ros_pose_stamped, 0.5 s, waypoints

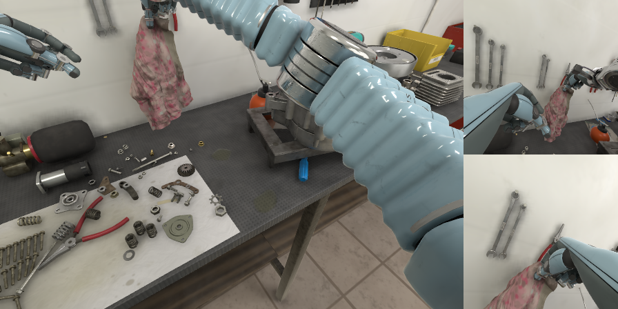R 794 -47 1221, 33 20 -92, 93 -24 28, 0, tips 17 83 125, 18 95 128, 6 70 80, -10 65 58, -22 62 51. L 597 104 1208, 10 -76 -64, -99 -6 -9, 16, tips 17 -60 127, 16 -116 127, 7 -69 82, -9 -63 72, -20 -61 63. Head -19 41. Camera 126 -27 1357, 71 -24 -66, -32 -95 0
right_pose: {position: {x: 0.7941, y: -0.0470, z: 1.2211}, orientation: {x: 0.764, y: 0.615, z: 0.193, w: 0.026}}
right_gripper: {position: 0.0000}
right_thumb: {thumb_x: 0.0174, thumb_y: 0.0825, thumb_z: 0.1253}
right_index: {index_x: 0.0180, index_y: 0.0949, index_z: 0.1276}
right_middle: {middle_x: 0.0065, middle_y: 0.0705, middle_z: 0.0799}
right_ring: {ring_x: -0.0100, ring_y: 0.0649, ring_z: 0.0577}
right_little: {little_x: -0.0218, little_y: 0.0622, little_z: 0.0512}
left_pose: {position: {x: 0.5966, y: 0.1038, z: 1.2080}, orientation: {x: 0.647, y: -0.634, z: 0.334, w: 0.259}}
left_gripper: {position: 0.0157}
left_thumb: {thumb_x: 0.0168, thumb_y: -0.0604, thumb_z: 0.1275}
left_index: {index_x: 0.0163, index_y: -0.1159, index_z: 0.1272}
left_middle: {middle_x: 0.0066, middle_y: -0.0692, middle_z: 0.0815}
left_ring: {ring_x: -0.0094, ring_y: -0.0631, ring_z: 0.0720}
left_little: {little_x: -0.0205, little_y: -0.0606, little_z: 0.0630}
head: {pan: -0.325, tilt: 0.721}

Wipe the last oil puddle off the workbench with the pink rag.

right_pose: {position: {x: 0.7940, y: -0.0470, z: 1.2212}, orientation: {x: 0.764, y: 0.615, z: 0.193, w: 0.026}}
right_thumb: {thumb_x: 0.0180, thumb_y: 0.1016, thumb_z: 0.1166}
right_index: {index_x: 0.0227, index_y: 0.0704, index_z: 0.1177}
right_middle: {middle_x: 0.0075, middle_y: 0.0694, middle_z: 0.0766}
right_ring: {ring_x: -0.0103, ring_y: 0.0653, ring_z: 0.0575}
right_little: {little_x: -0.0211, little_y: 0.0622, little_z: 0.0510}
left_pose: {position: {x: 0.5966, y: 0.1037, z: 1.2081}, orientation: {x: 0.647, y: -0.634, z: 0.334, w: 0.259}}
left_gripper: {position: 0.0142}
left_thumb: {thumb_x: 0.0158, thumb_y: -0.0617, thumb_z: 0.1273}
left_index: {index_x: 0.0163, index_y: -0.1156, index_z: 0.1272}
left_middle: {middle_x: 0.0068, middle_y: -0.0684, middle_z: 0.0817}
left_ring: {ring_x: -0.0096, ring_y: -0.0631, ring_z: 0.0720}
left_little: {little_x: -0.0198, little_y: -0.0609, little_z: 0.0623}
